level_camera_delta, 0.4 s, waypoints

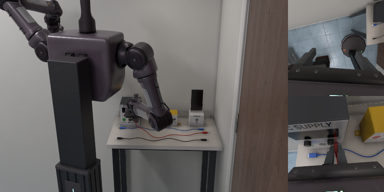R -60 813 1743, 3 77 63, 100 0 -5, 10. L -513 420 1787, 0 100 0, 93 0 -35, 110. Base. Camera 874, -1 35 94, 100 1 0

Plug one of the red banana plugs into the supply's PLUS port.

R501500510501500500490 L500501502500500500500 B500500500
